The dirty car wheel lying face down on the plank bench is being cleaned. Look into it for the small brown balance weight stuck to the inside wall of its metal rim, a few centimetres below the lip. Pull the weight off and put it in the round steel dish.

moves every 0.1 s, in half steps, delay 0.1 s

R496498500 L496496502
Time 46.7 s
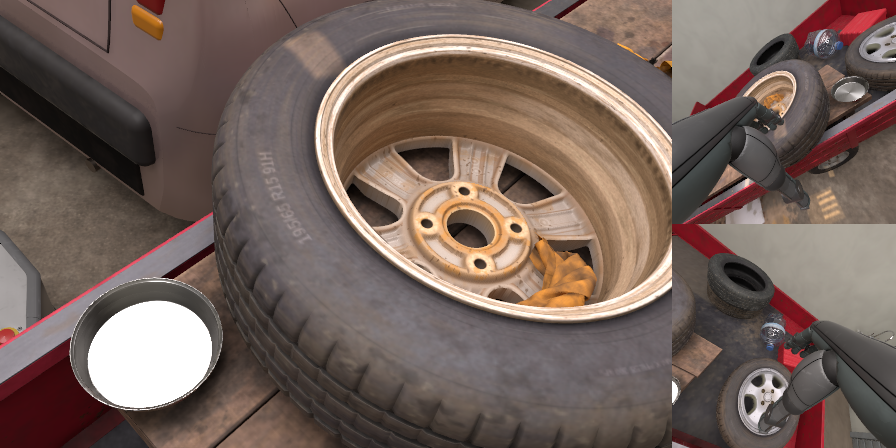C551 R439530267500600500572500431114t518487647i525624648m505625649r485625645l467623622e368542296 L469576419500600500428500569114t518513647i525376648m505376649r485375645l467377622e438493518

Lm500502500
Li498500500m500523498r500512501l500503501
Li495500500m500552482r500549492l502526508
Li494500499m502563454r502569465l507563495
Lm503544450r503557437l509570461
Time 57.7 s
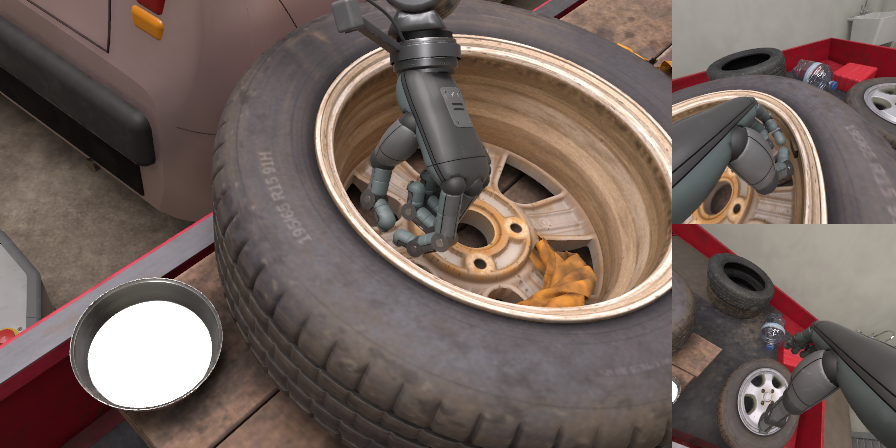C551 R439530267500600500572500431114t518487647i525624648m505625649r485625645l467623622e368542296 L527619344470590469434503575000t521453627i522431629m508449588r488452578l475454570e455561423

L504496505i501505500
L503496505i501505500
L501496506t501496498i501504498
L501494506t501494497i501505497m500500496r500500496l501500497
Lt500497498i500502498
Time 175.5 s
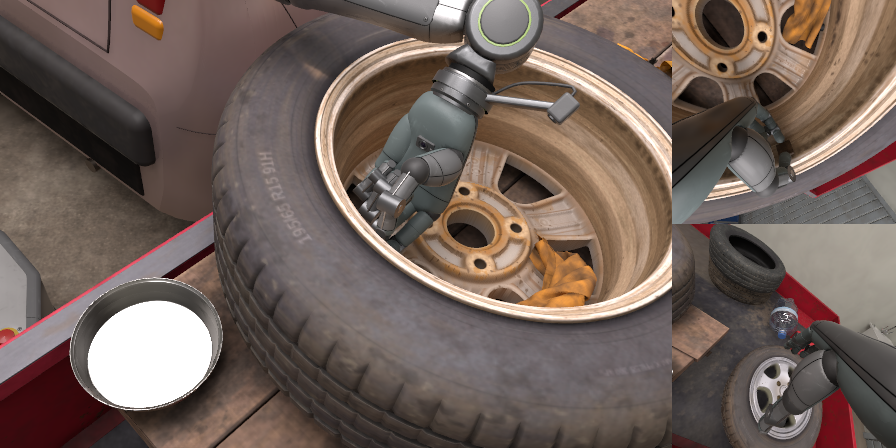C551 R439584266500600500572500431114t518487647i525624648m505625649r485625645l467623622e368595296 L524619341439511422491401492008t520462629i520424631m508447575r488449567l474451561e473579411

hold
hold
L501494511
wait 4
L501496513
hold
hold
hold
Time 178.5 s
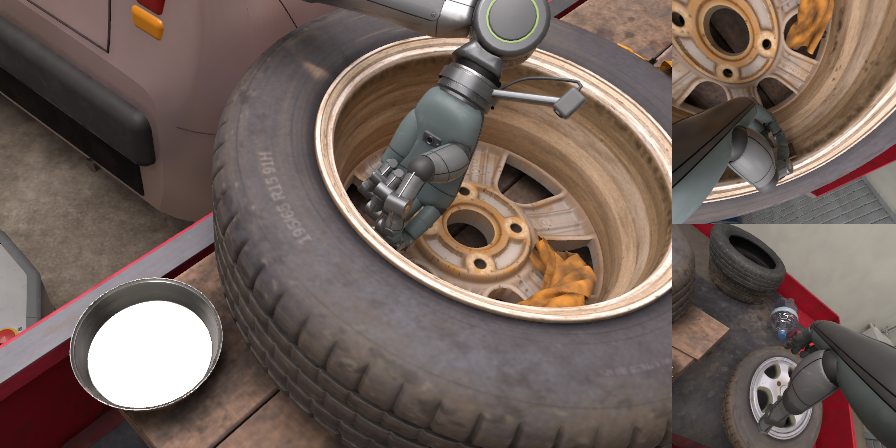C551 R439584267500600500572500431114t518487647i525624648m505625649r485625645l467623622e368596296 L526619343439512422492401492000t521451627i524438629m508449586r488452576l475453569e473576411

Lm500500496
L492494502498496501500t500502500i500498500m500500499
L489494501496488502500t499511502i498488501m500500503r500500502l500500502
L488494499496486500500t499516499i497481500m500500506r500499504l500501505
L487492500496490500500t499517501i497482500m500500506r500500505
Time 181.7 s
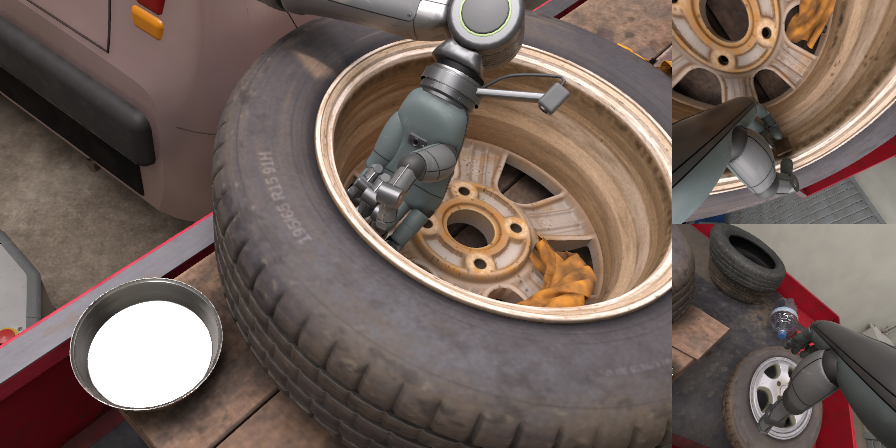C551 R439584267500600500572500431114t518487647i525624648m505625649r485625645l467623622e368596296 L523617340444509417493400494020t520471628i520418630m508449588r488452578l474453571e471587418

Li500500499
hold
Lt500499500
Lt500498500
Lt500498500
Lt500497500
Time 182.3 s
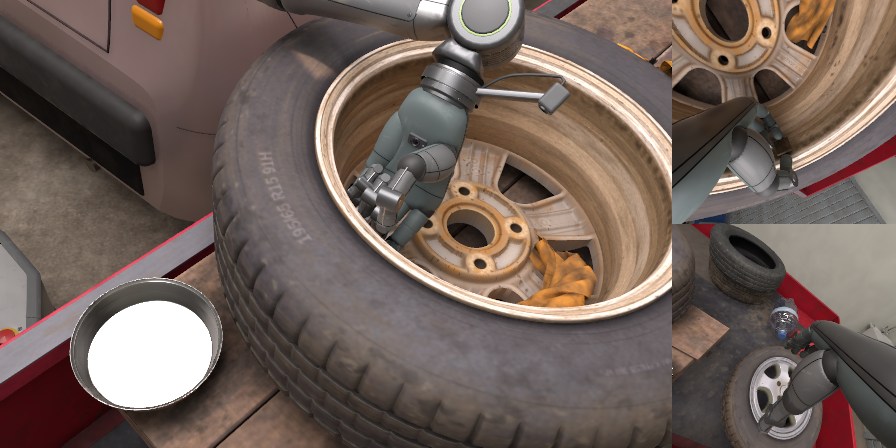C551 R439584267500600500572500431114t518487647i525624648m505625649r485625645l467623622e368596296 L523617340444509417493400494015t521466628i520418629m508449588r488452578l474453571e471587418

hold
hold
hold
Lt500499500
hold
hold
Lt500499500
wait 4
Lt500499500
Lt500502499i500502499
Lt501496497i501508498m500500498r500500498l500500498
Lt501497498i501506498m500500496r500500496l501500497
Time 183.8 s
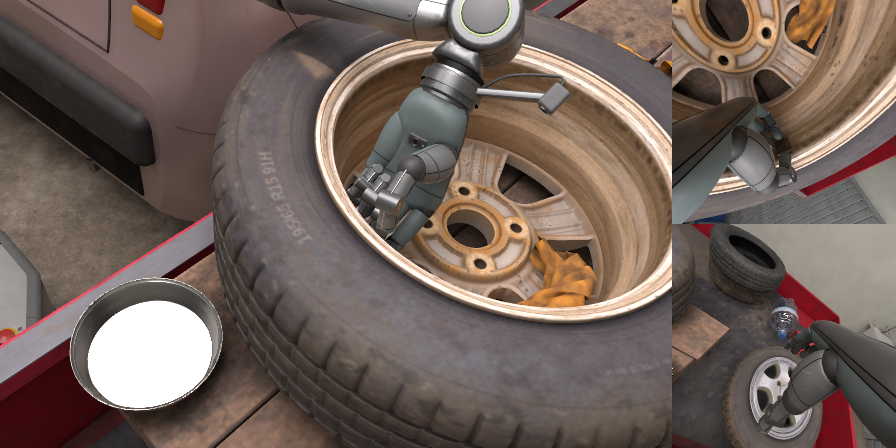C551 R439584267500600500572500431114t518487647i525624648m505625649r485625645l467623622e368596296 L523617340444509417493400494011t521462627i520418629m508449588r488452578l474453571e471587418

Lt500497499
Lt500498499i501506498m500500497r500499497l500500497
Lt500497499m500499497r500499498
Lt500497499i501508498r500499498l500499498
Lt500496499i501509497m500500498
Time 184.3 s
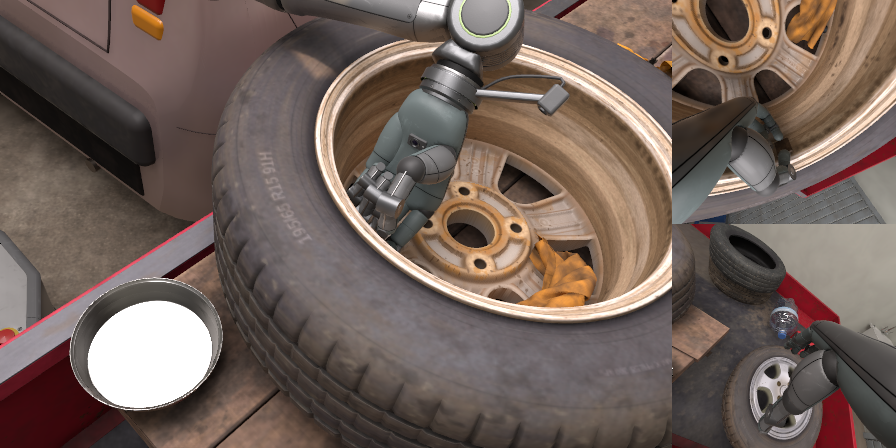C551 R439584267500600500572500431114t518487647i525624648m505625649r485625645l467623622e368596296 L523618340444509417493400494007t521459626i520420629m508448582r488451573l474453566e471587418

Lt500495498i501510496r500499498l501499499
Lt501494498i502511496m500500499l500500499
Lt501493497m500500499l500500499
Li502512495m500500499l500500499
Li502513495m500500498r499500499
Lt501492496i502513494
Lt501491496i503514494r500500499l500500499
hold
Lt501490495i503515493m500499499r500499499l501499499
Li502516493r500499499
Lt500489495r500499499l500499499
Lt501489494i503517492m500500499r500500499l500500499
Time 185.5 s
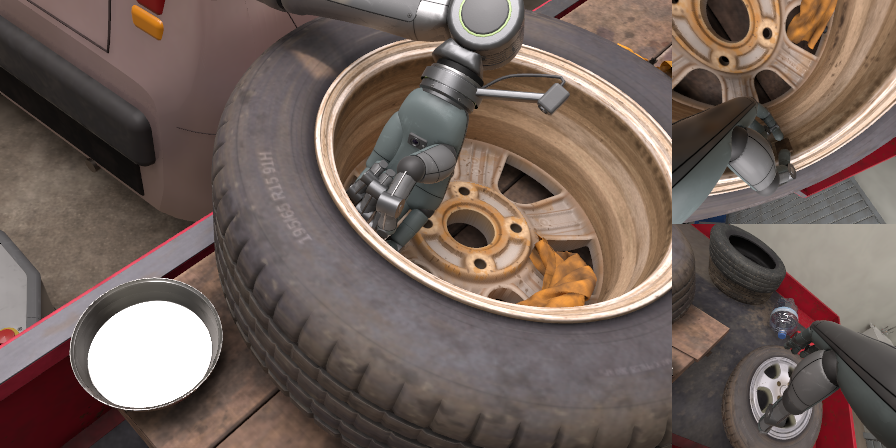C551 R439584267500600500572500431114t518487647i525624648m505625649r485625645l467623622e368596296 L523618340444509417493400494007t521458627i521420630m508447577r488450569l474451562e471587418

hold
Lt501487493i503518491m500500499r500500499
hold
hold
L493494499t502486493i504520491m500500498r499499499l500499499
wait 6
L496494500
L499494503
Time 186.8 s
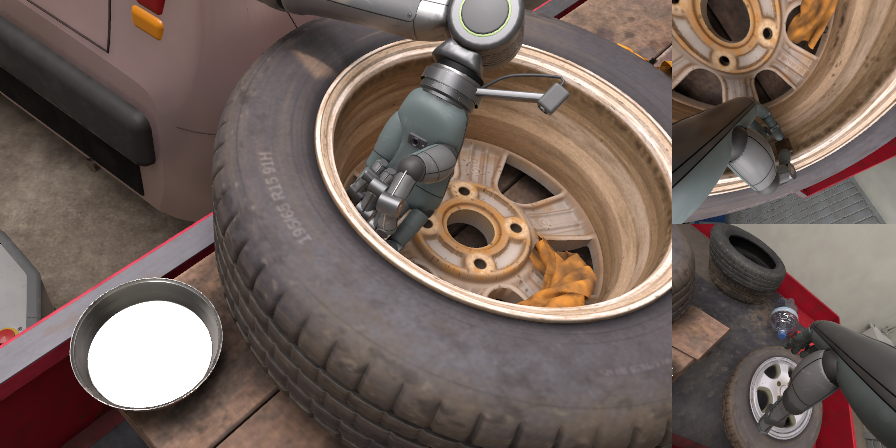C551 R439584267500600500572500431114t518487647i525624648m505625649r485625645l467623622e368596296 L523618340444509417493400494007t522458627i521420630m508447575r488449567l474450561e471587419

hold
hold
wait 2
L500492504
L503492505
hold
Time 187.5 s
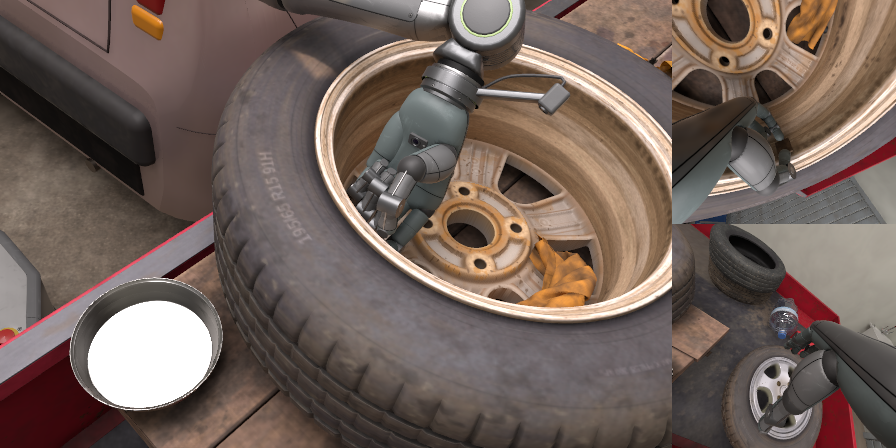C551 R439584267500600500572500431114t518487647i525624648m505625649r485625645l467623622e368596296 L523618341444509418493400494007t521458627i521420630m508447575r488449567l474450561e471586418

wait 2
L501498506
L498502505
L498504505
Lt502485491i503519489m500499500r500499499l500500499
L498502505
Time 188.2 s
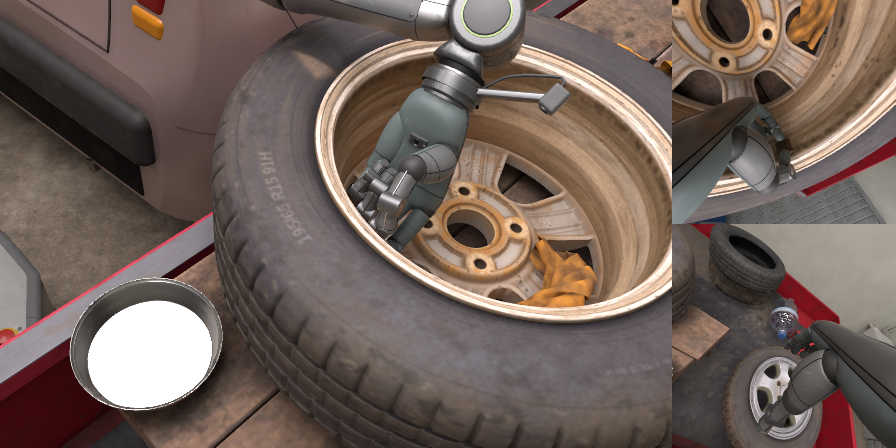C551 R439584267500600500572500431114t518487647i525624648m505625649r485625645l467623622e368595296 L523618341444509417493400494007t521459628i521421631m508447575r488449567l474450561e471586418

hold
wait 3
L499506507
L499510507
hold
hold
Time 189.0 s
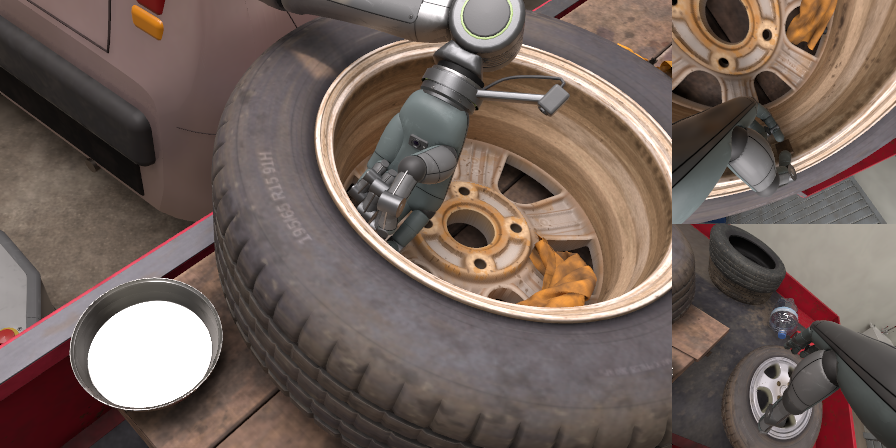C551 R439584267500600500572500431114t518487647i525624648m505625649r485625645l467623622e368595296 L523618341444509418492400495009t521461628i521423630m508446575r488448567l473450560e471586418

hold
Lt502481490i503516491l501500500
L496506506
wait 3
L491508500
L486508493
L485508491
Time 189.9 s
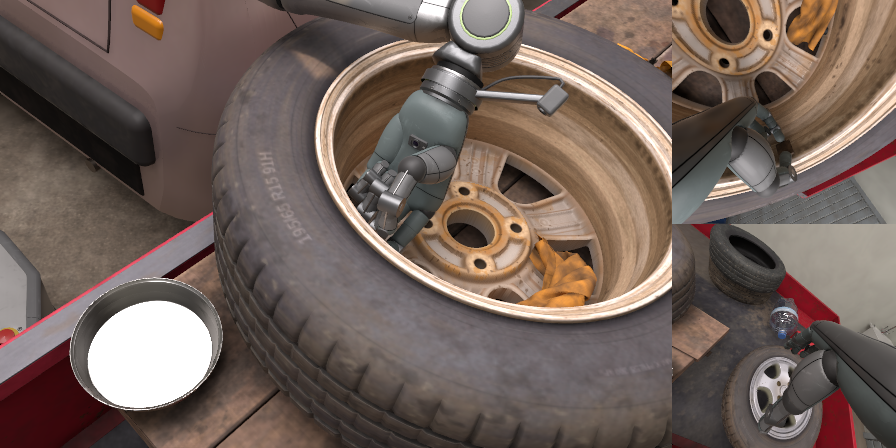C551 R439584267500600500572500431114t518487647i525624648m505625649r485625645l467623622e368595296 L523619341444509417492400494009t522462628i522423630m508446575r488448567l474450560e471587418

hold
L487508495
R495498498
R495498498 L486508493
Li502514492
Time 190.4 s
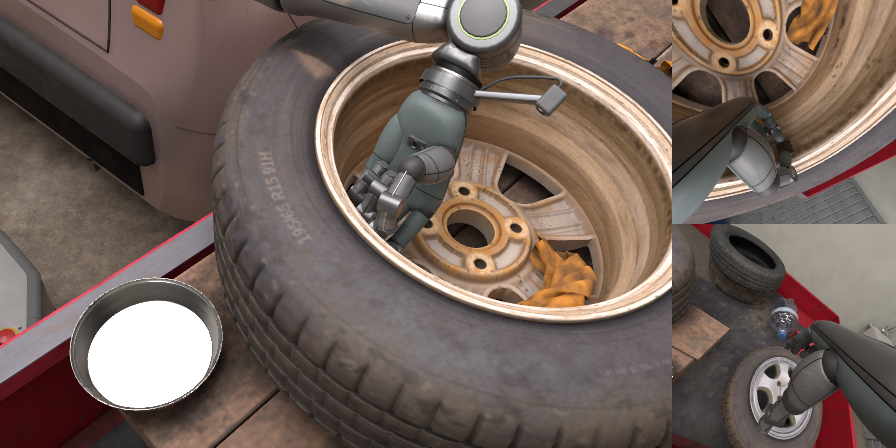C551 R439584267500600500572500431114t518487647i525624648m505625649r485625645l467623622e368596296 L523619341444509417492400494010t522462627i522424629m508446575r488448567l474450560e471587418

hold
hold
L486506493
L484506490i502513495
hold
hold
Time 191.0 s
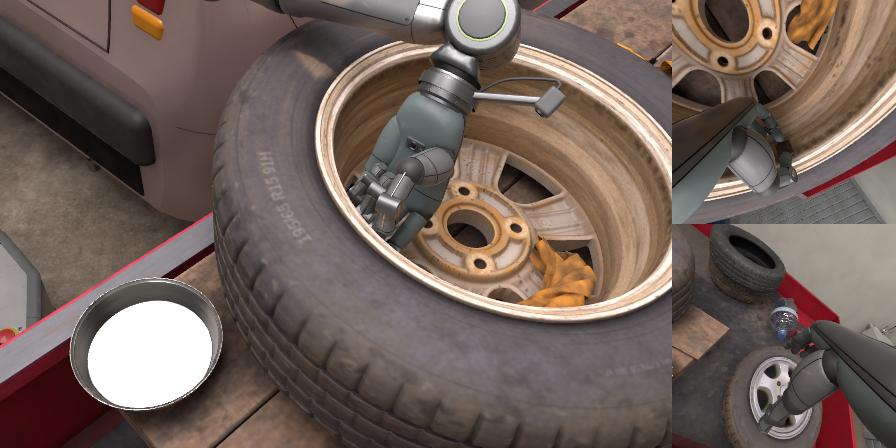C551 R439584267500600500572500431114t518487647i525624648m505625649r485625645l467623622e368596296 L523619340444509417492400494010t522463628i522424627m508446575r488448567l474450560e470588418

hold
L489510494
L492514497
L493516499
hold
hold
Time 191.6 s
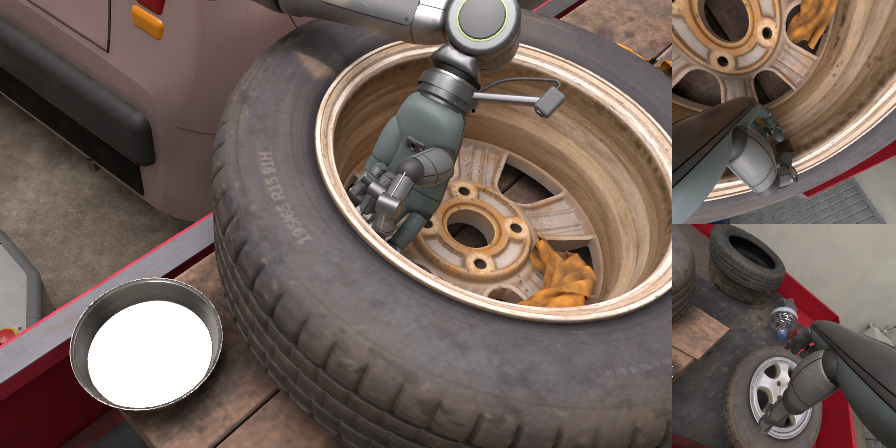C551 R439584267500600500572500431114t518487647i525624648m505625649r485625645l467623622e368596296 L523619340444509417492400494010t522463628i522424628m508446575r488448567l474450560e471587418

L492514497
R499500498 Lt502479489i501512495
hold
hold
L490516498
L493518499
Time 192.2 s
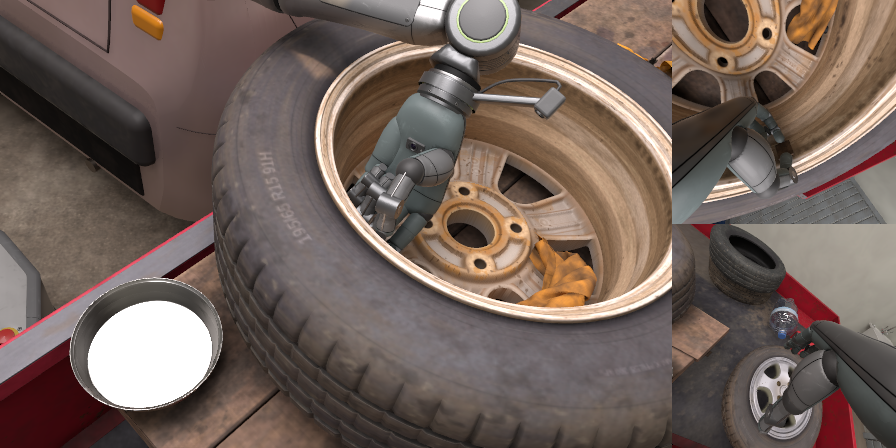C551 R439584267500600500572500431114t518487647i525624648m505625649r485625645l467623622e368596296 L523619340444509417492400494010t522464628i522425628m508446575r488448567l474450560e471587418

hold
Lt501479490i502513493
R500500500
hold
hold
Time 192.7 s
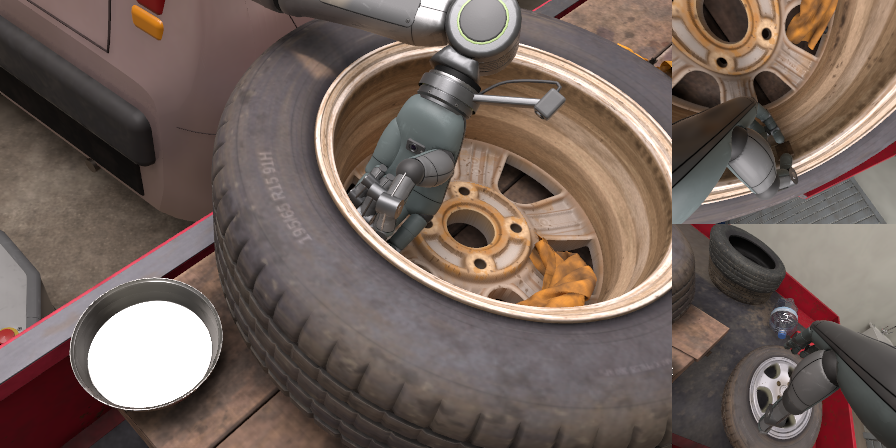C551 R439584267500600500572500431114t518487647i525624648m505625649r485625645l467623622e368596296 L523620340444509417492400495011t521465628i521426628m508446575r488448567l474450560e471587417

hold
hold
L492520502
L493524503
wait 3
L496522506
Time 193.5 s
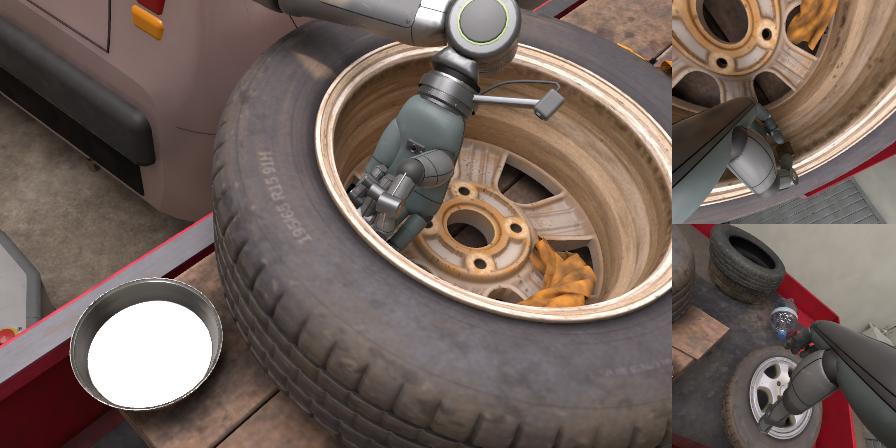C551 R439584267500600500572500431114t518487647i525624648m505625649r485625645l467623622e368595296 L523620340444508417492400495011t522466629i521427628m508446575r488448567l474450560e471586417

L499524512
hold
L498522510
L498522510i500500501
R500498500
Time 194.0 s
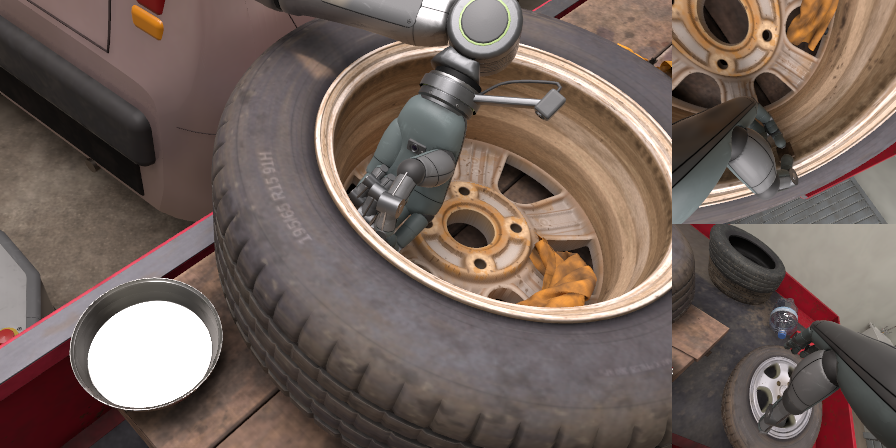C551 R439584267500600500572500431114t518487647i525624648m505625649r485625645l467623622e368595296 L524620341444509418492400495006t521466630i524438622m508446575r488448567l474450560e471586417

Lt502477487
hold
hold
L498500501500500500500
hold
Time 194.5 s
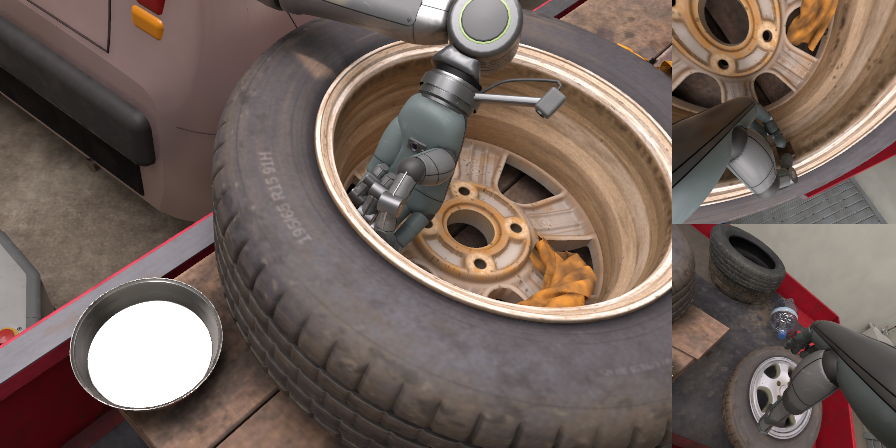C551 R439584267500600500572500431114t518487647i525624648m505625649r485625645l467623622e368595296 L523619341444509418491400495004t521464629i523437623m508446575r488448567l474450560e471586417

R500500500 Lt502479488
Lt503475488i501507498
Lt503476489
Lt503477489i501506499
hold
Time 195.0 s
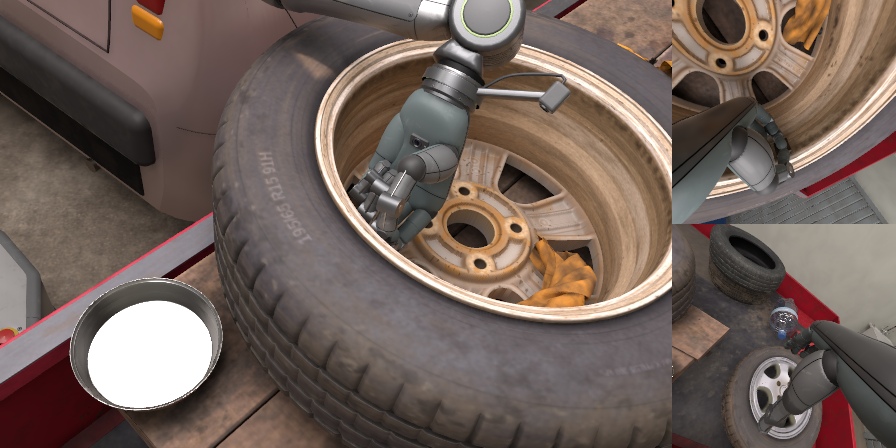C551 R439584267500600500572500431114t518487647i525624648m505625649r485625645l467623622e368595296 L524617340444509418491401496000t520457628i524441623m508446575r488448567l474450560e471585417

L501514511504498505500t502485492i499498501m500501502r500501502l501501502
L502512514505498506500t501499498i498487504m500501507r500501504l501501503
L503512516t500510500i496479505m499502512r501505507l501503508
L504512514503498503500t500512500i497482504r500503508l500502505
Lt500511501m500500506
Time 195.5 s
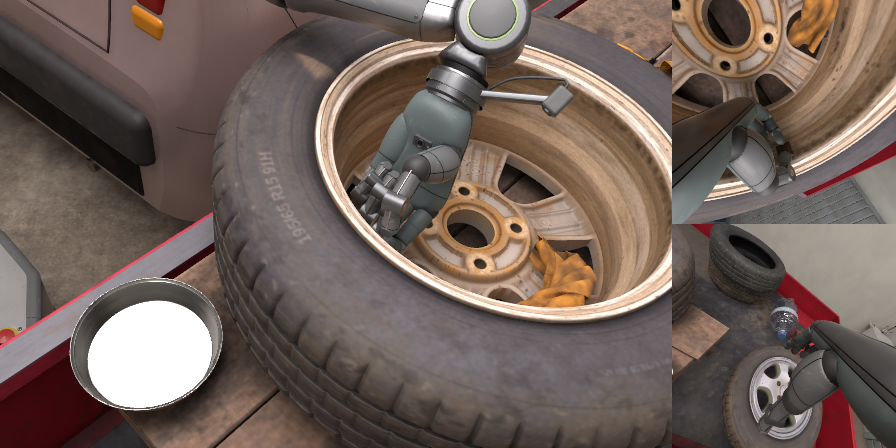C551 R439584267500600500572500431114t518487647i525624648m505625649r485625645l467623622e368595296 L525620342444509417494400494012t520465629i521422629m507448586r488453574l474453567e472584416

Lt500504499r500499504l500500502
Lm500500501r500500502
R496500500 L493498503r500500502l501500502
L495498503l501500502
hold
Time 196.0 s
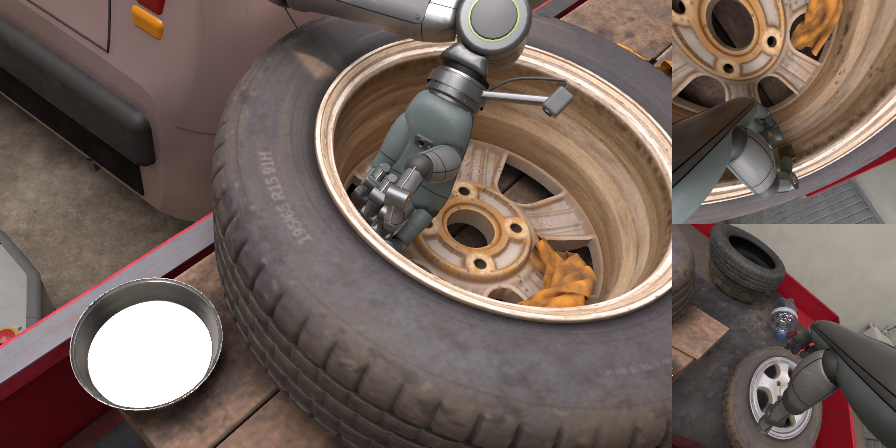C551 R439584267500600500572500431114t518487647i525624648m505625649r485625645l467623622e368595296 L525620342445509417494400493018t520469628i520419629m507448588r488452578l474453570e472584416

hold
hold
R496498500 L487494495499500498500
L482492489
L477494484
L475494483497500499500
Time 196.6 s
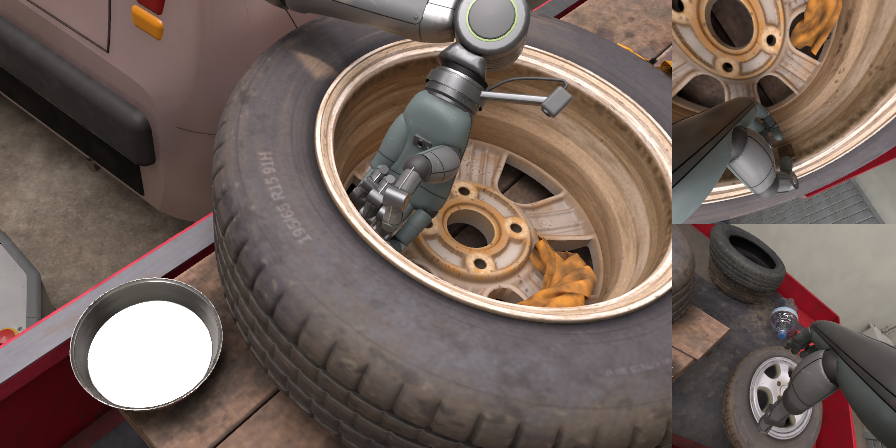C551 R439584267500600500572500431114t518487647i525624648m505625649r485625645l467623622e368596296 L524619341445510417493400493018t520469628i520419629m507448588r488452579l475453571e471586418

hold
hold
L489498494
R495498498 Li500499501
Lt498500501
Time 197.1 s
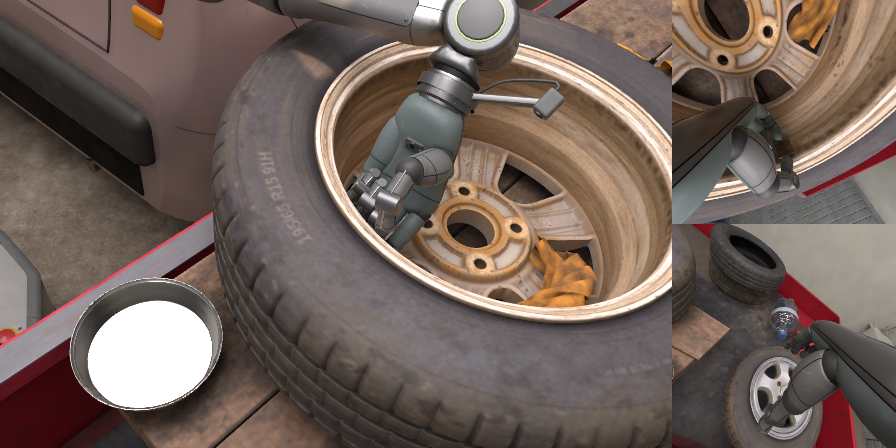C551 R439584267500600500572500431114t518487647i525624648m505625649r485625645l467623622e368596296 L523619340445509417493400494017t521469627i520420629m507448588r488452579l475453571e470588419

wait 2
Lt499497501i500503501
Lt499496501i500504501
Lt499496501i500504501
Li500504501
Li500505500
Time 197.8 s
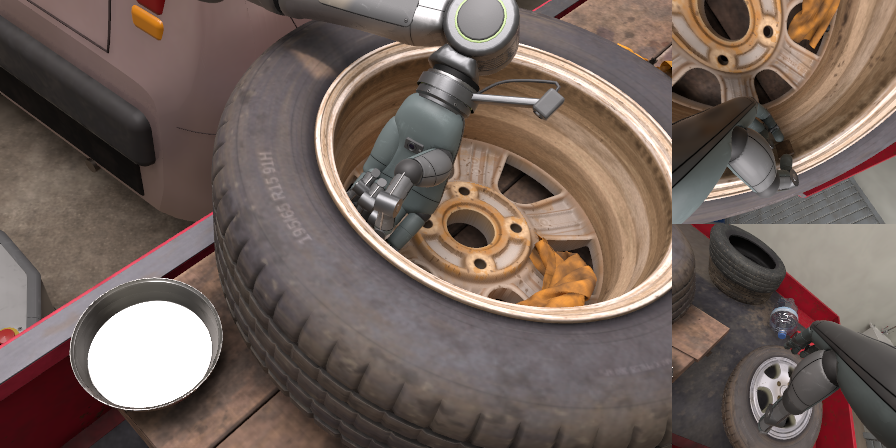C551 R439584267500600500572500431114t518487647i525624648m505625649r485625645l467623622e368596296 L523619340445509417493400494012t521466628i521423629m507448588r488452579l475453571e470588419

Lt499498500
Lt499499500i500499500
Lt500498499i501503499m500500499r500500498l500500499
Lm500500498r500500497l500500498
Li500504499m500500497
L490496493t499498500i500505499r500499498l501500498
hold
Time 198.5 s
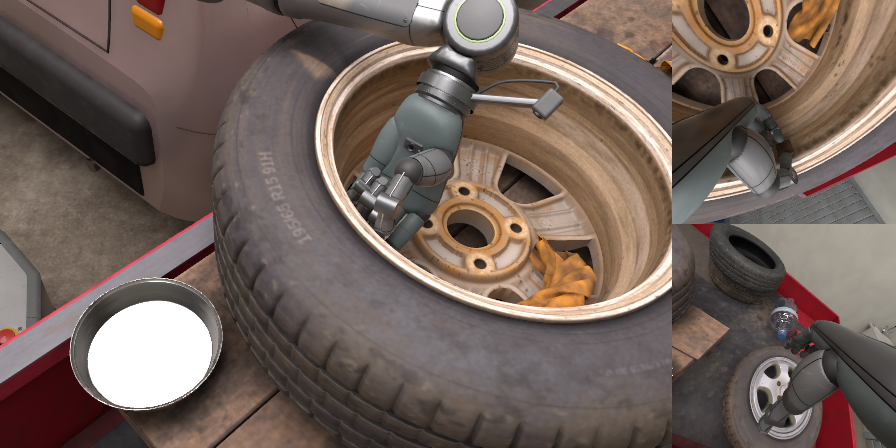C551 R439584267500600500572500431114t518487647i525624648m505625649r485625645l467623622e368596296 L523619340445509417493400494010t521464627i521425629m507448585r488452576l475453569e470588419

Lt500496499i501506498m500500498r500499498l500500498
hold
Lt500495499i501507498m500500498r500500498
hold
Lt500493498i501508497m500500498r500500498l501499499
Li501509497
Lt500492497i502510496l500499499
hold
Lt500490497i502511496m500499499r500499499l500500499
hold
Lt500489496i502512495m500500498r500499499
hold
Lt500488495i502513494m500500499r499500499l500500499
hold
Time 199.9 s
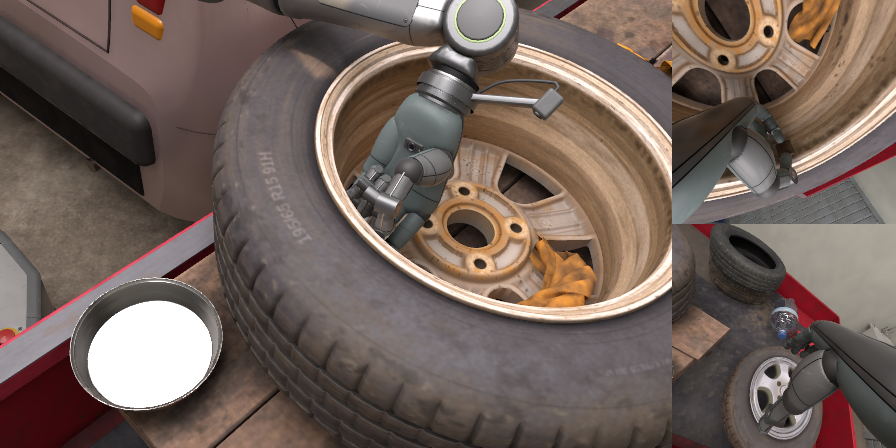C551 R439584267500600500572500431114t518487647i525624648m505625649r485625645l467623622e368596296 L523619340445509417493400494010t521464627i521426629m507448579r488450571l474452564e470588419

Lt500487495i502514494m500499499r500500498
Lt501486494i503515493l501499499
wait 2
L488486492t500484493i502516492m500500498r500499499l500500499
L488480492
L486478493t501483493i503517491r499499499
hold
L486480493t502484492i504520490m500500499r500500499l500499499
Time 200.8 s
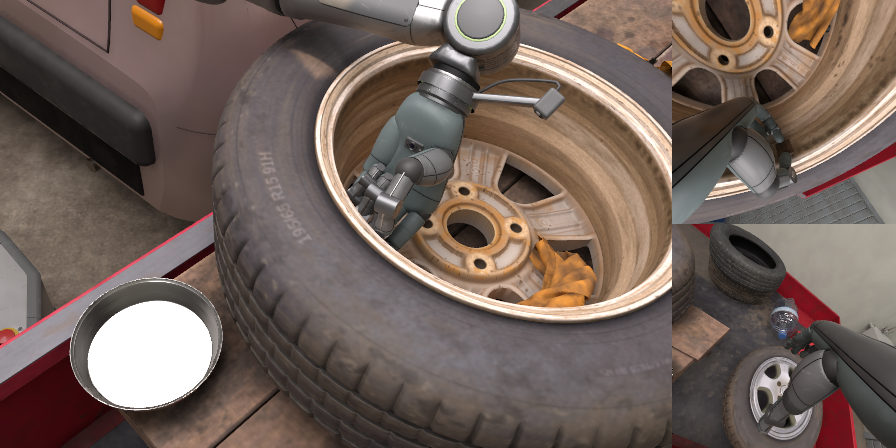C551 R440584267500600500572500431114t518487647i525624648m505625649r485625645l467623622e368596296 L523619340445509417493400493009t521462627i521424630m507447576r488449568l474451562e470589420

hold
hold
Lt500484492i502522489r500499499
hold
hold
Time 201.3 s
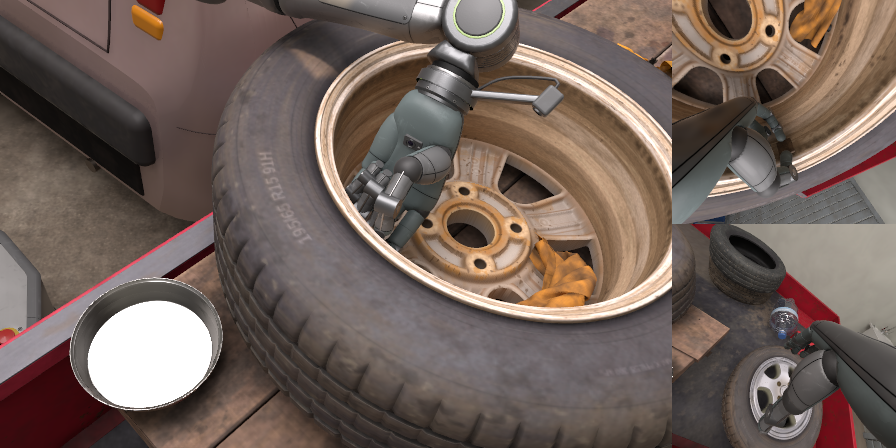C551 R439584267500600500572500431114t518487647i525624648m505625649r485625645l467623622e368596296 L522619341445509417493400493008t523461627i525423630m507447576r488449567l474450561e470589420

hold
hold
L492476488
L492472488
hold
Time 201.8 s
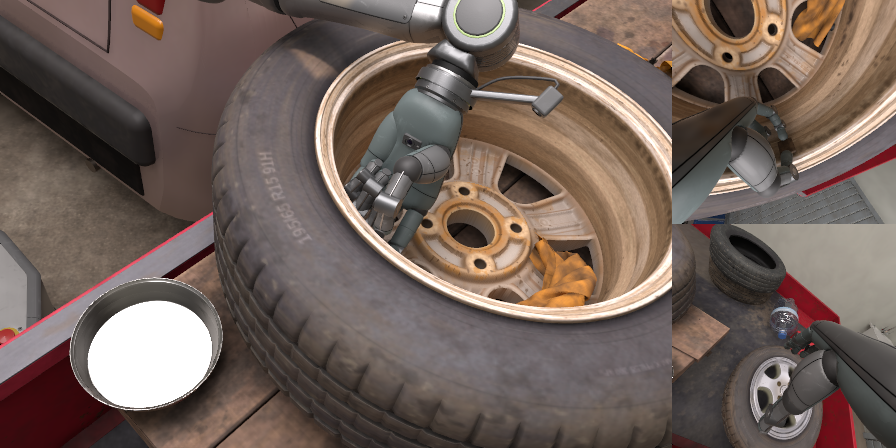C551 R439584267500600500572500431114t518487647i525624648m505625649r485625645l467623622e368596296 L522619341445509417495400492008t524461628i528423631m507447576r488449567l474450561e470589420

L491472486
hold
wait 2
L491488491
L492498493
L492500493
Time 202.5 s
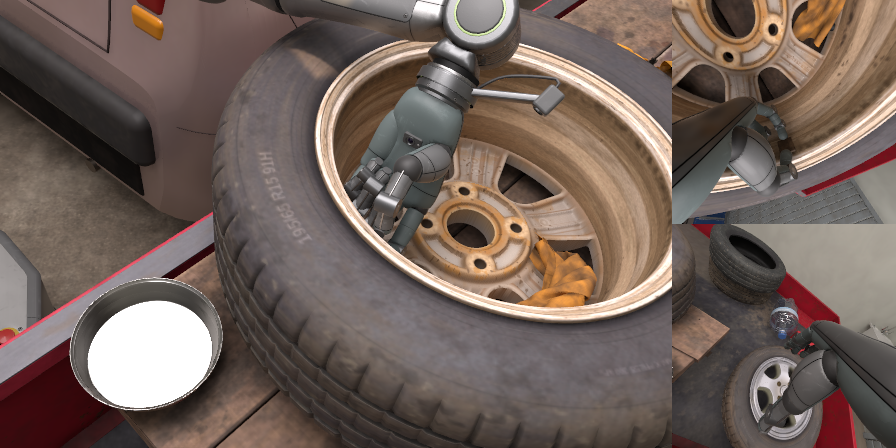C551 R439584267500600500572500431114t518487647i525624648m505625649r485625645l467623622e368596296 L522618341445510417495400492008t523460628i528422631m507447576r488449567l474450561e470589420

hold
Lt499483491i496521489m500499499l500500499
hold
hold
L487494495
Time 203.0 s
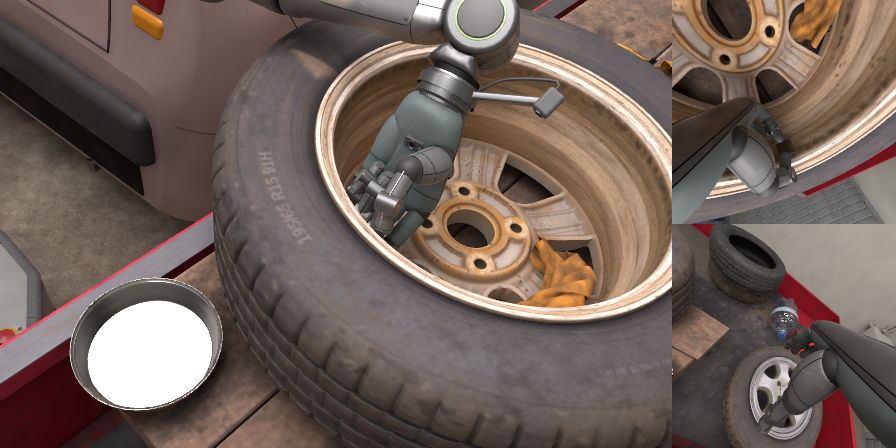C551 R439584267500600500572500431114t518487647i525624648m505625649r485625645l467623622e368596296 L523619341445509417493400494010t521463627i521424630m507446575r488449567l473450560e470589420

hold
hold
hold
L496494500
L502494504
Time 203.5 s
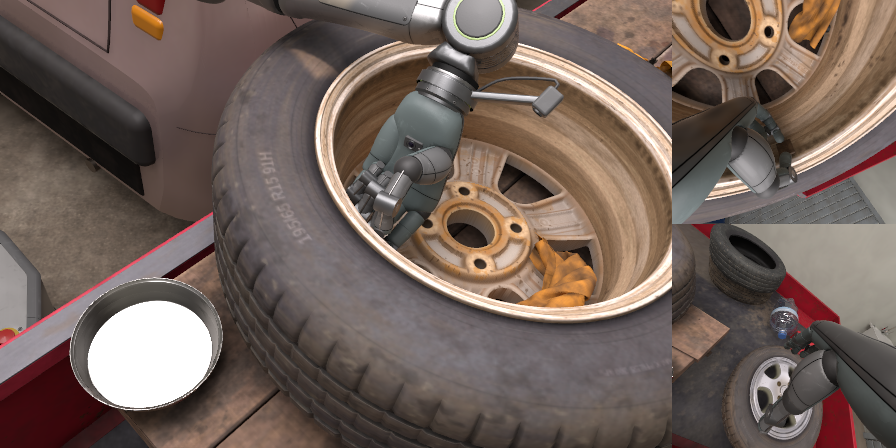C551 R439584267500600500572500431114t518487647i525624648m505625649r485625645l467623622e368596296 L522619341445509417493400494010t521463627i521424630m507446575r488449567l473450560e470589420

hold
hold
R498498501
Lt500482490i504520489
hold
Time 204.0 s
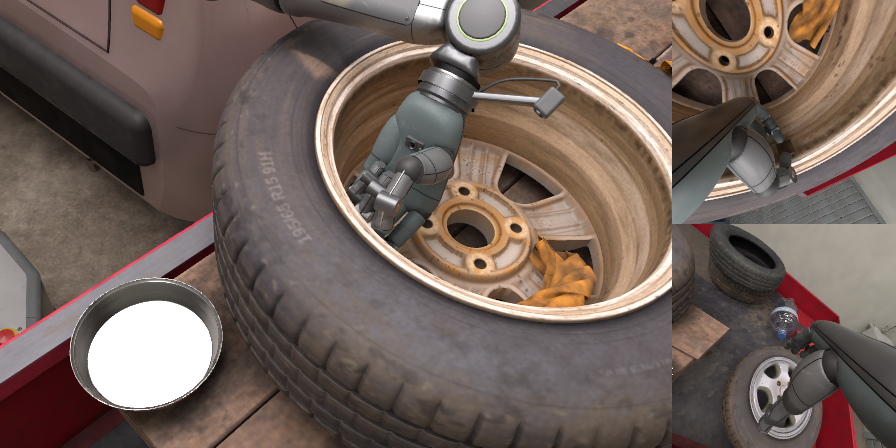C551 R439584267500600500572500431114t518487647i525624648m505625649r485625645l467623622e368596296 L523619341444509417493400494010t521463628i521425631m507446575r488449567l473450560e470588419

hold
L501494506
L502494508
hold
hold
L502494508
hold
Lt499481489i504520488
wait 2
L502494510
L503494512
hold
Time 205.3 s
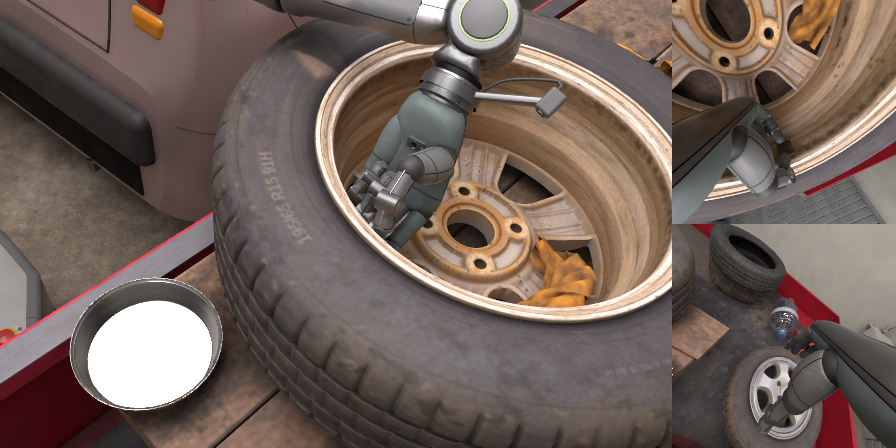C551 R439584267500600500572500431114t518487647i525624648m505625649r485625645l467623622e368596296 L523619341444508417493400494010t519463628i521425631m507446575r488449567l473450560e471587418

R498498501
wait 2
L505496511
hold
L505496511
hold
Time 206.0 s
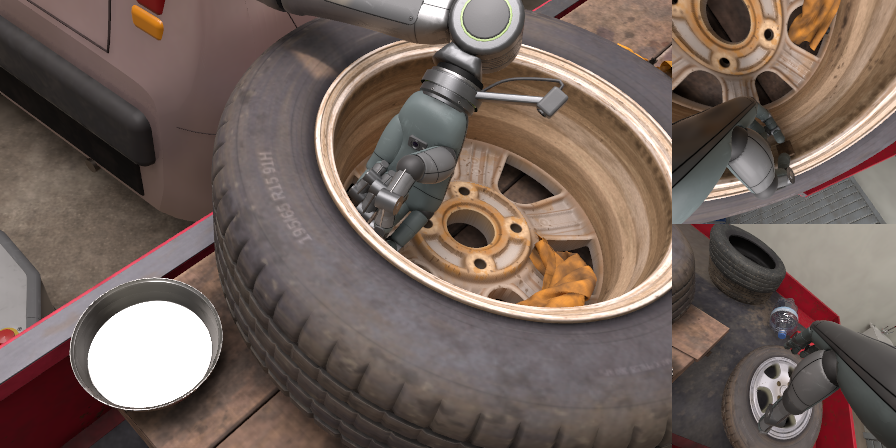C551 R439584267500600500572500431114t518487647i525624648m505625649r485625645l467623622e368595296 L523619341444508417493400494010t518463628i521425631m507446575r488449567l473450560e471586418

L503496512
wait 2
L504496514
L506496513
hold
L504496514
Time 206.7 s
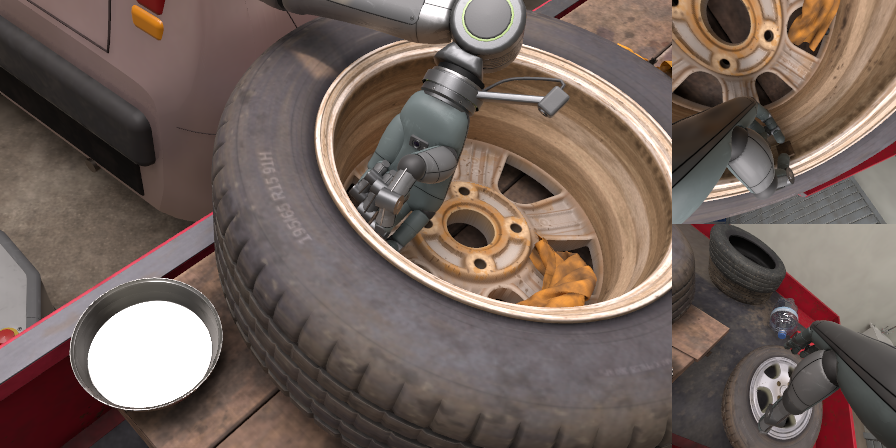C551 R439584267500600500572500431114t518487647i525624648m505625649r485625645l467623622e368595297 L524619341444508417493400494010t517463628i521425631m507446575r488449567l473450560e471586418

Lt501482489
hold
Lt505490497i502509497l501500500
Li501509498
Lt503507506i499496506m500502514r500504512l501503511
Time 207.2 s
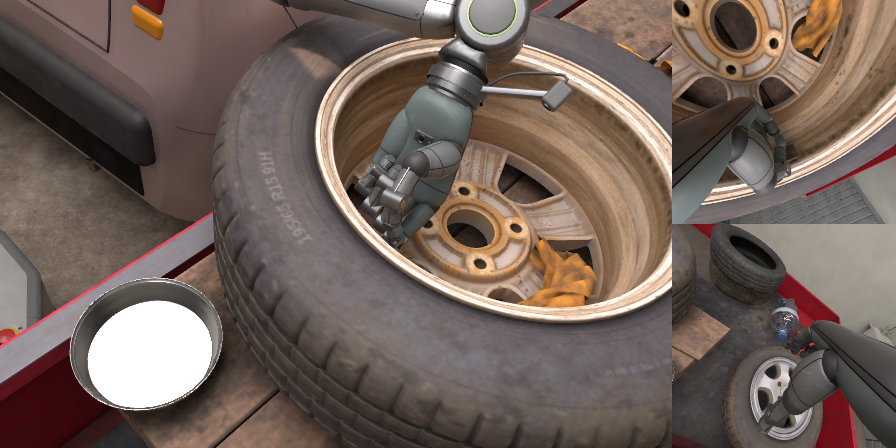C551 R440584267500600500572500431114t518487647i525624648m505625649r485625645l467623622e368596297 L525619343445509417493400494000t518452624i524439625m508446574r488449567l474450560e472585418

L492496497t502504504i498498504
Lt501500503i497499504r500502509
R496498502 L496496502t500496501i499502501
R499498503 Lt500495500
Lt501496498i501505497m500500499r500500499l501500499
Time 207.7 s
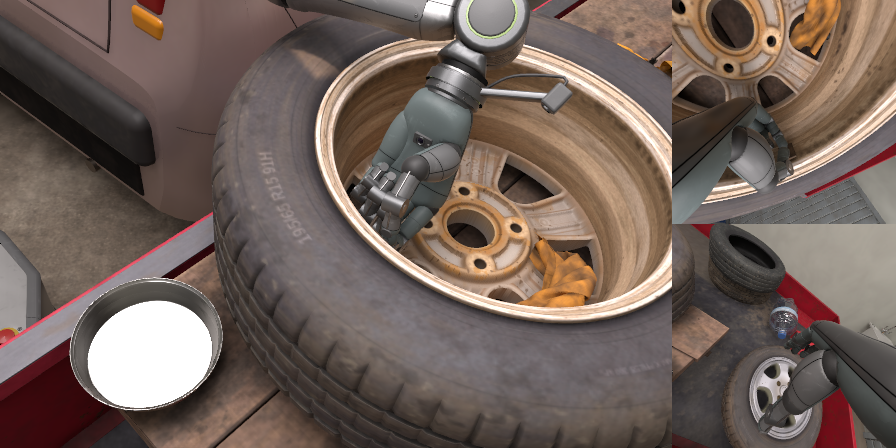C551 R439584267500600500572500431114t518487647i525624648m505625649r485625645l467623622e368596296 L525619343444509417493400494000t520452628i522437630m508448588r488452579l474453571e472585418

Lt501490494i502511493m500500496r500500497l501500497
Lt501494496i502507496m500500497l501500498
R496498500 L494490501497504497500t500498498i499503497
L493482499494508492500t500509500i497493500m500500501r500500501l500500501
L495470498487514486500t500516502i498482501m500500503r500500502l500500502
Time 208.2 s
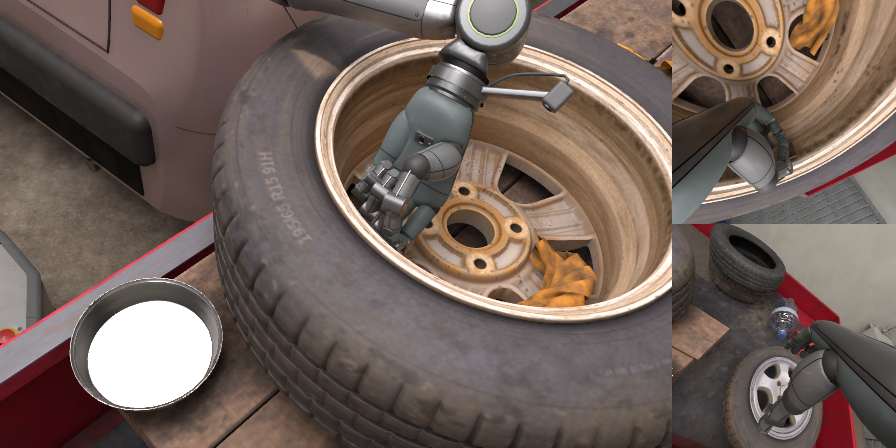C551 R439584267500600500572500431114t518487647i525624648m505625649r485625645l467623622e368596296 L525618343443508418491400496000t521453627i523437629m508448585r488453576l475453569e472584418

L495460498483518482500t499517501i497481501
L495454498479522479500i497487500m500500502r500500501
L495450498480524476500
L494450496480522476500t500501500
L494454496481520478500
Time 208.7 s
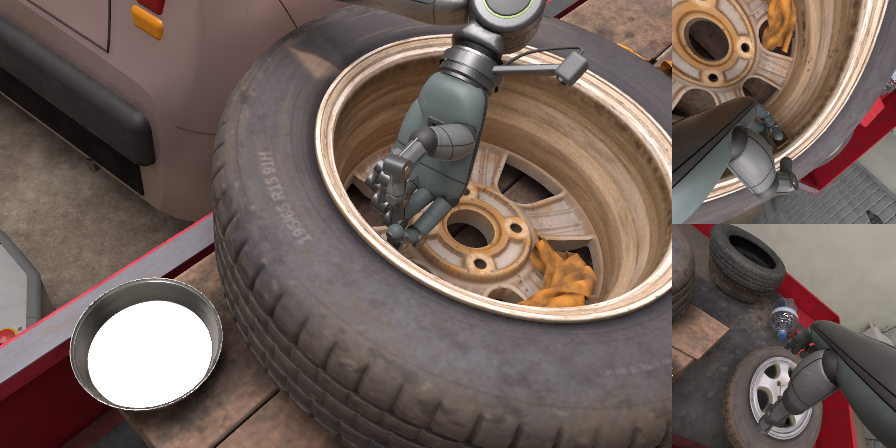C551 R439584267500600500572500431114t518487647i525624648m505625649r485625645l467623622e368596296 L525609342432507427477403512019t520470628i520418629m508448588r489453578l475453571e473579416

L494462496483518482500
L495468498487514486500
L493480499491508491500
L491488500496504495500
L492494502
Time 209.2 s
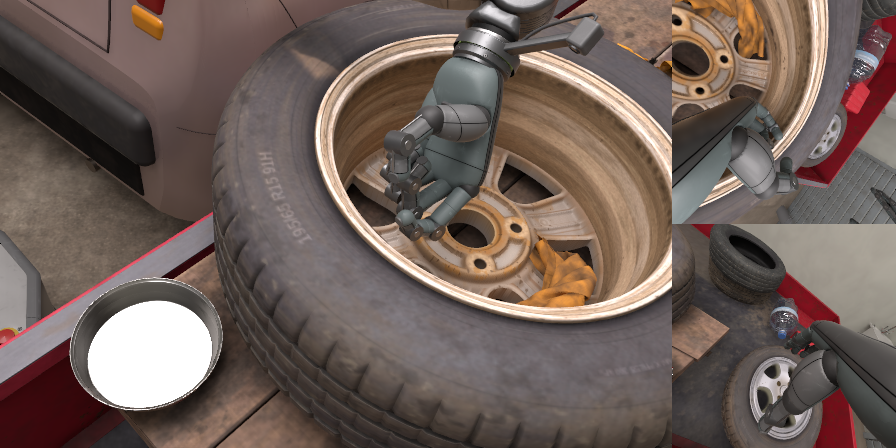C551 R439584267500600500572500431114t518487647i525624648m505625649r485625645l467623622e368596296 L525604342426507433469408524019t520470628i520418629m508448588r489453578l475453571e474575414

hold
hold
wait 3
L490496502
hold
hold
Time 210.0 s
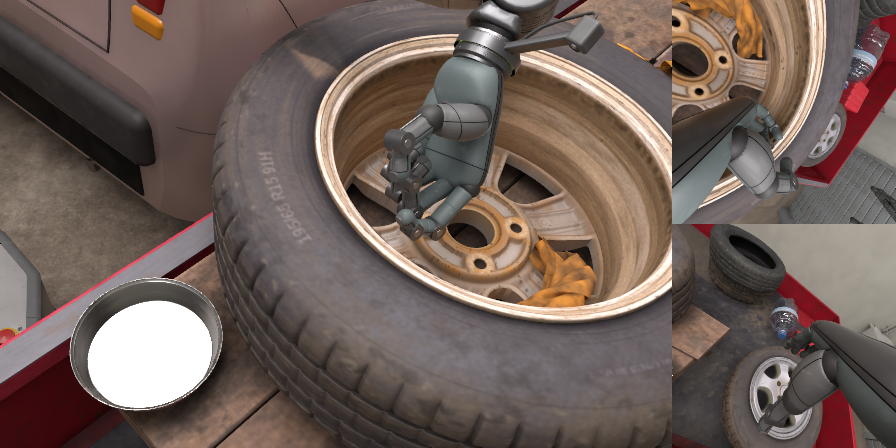C551 R439584267500600500572500431114t518487647i525624648m505625649r485625645l467623622e368596296 L525604342426507433470408524019t520470628i520418629m508448588r489453578l475453571e474575415

hold
hold
R497506499e501504497 L491502500e500496487
R497520499e501520497 L491516500e500510487
R496538500e500536500 L491536500e500526487
R496548502e500546500 L494546501e500534487
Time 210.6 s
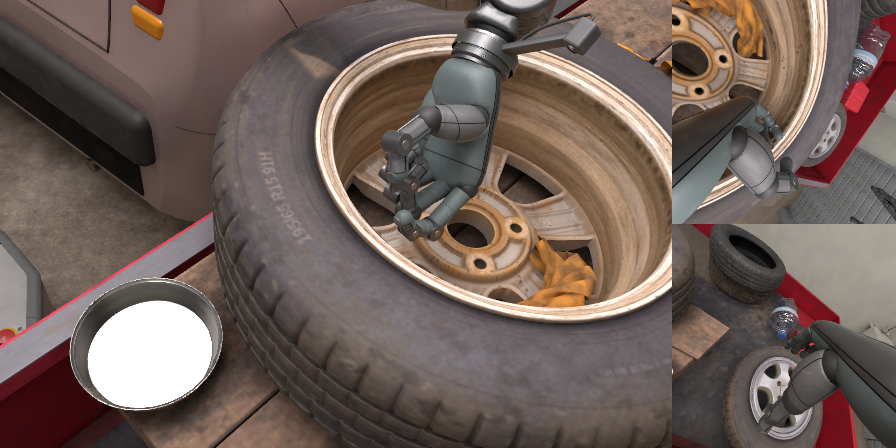C551 R439586267500600500572500431114t518487647i525624648m505625649r485625645l467623622e368599296 L524606342426507433470408524019t520470628i520418629m508448588r489453578l475453571e474578415

R498546501e501546497 L494546501e501538488
R498534501e503536497 L494532501e502530490
R496516500
hold
hold
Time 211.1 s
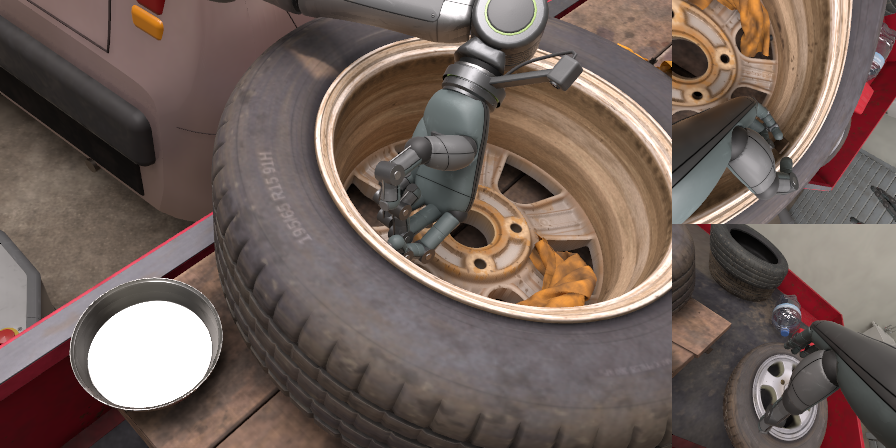C551 R439594267500600500572500431114t518487647i525624648m505625649r485625645l467623622e368606296 L525614342426507433470408524019t520470628i520418629m508448588r489453578l475453571e474585415

hold
hold
hold
L494510501
L491520500
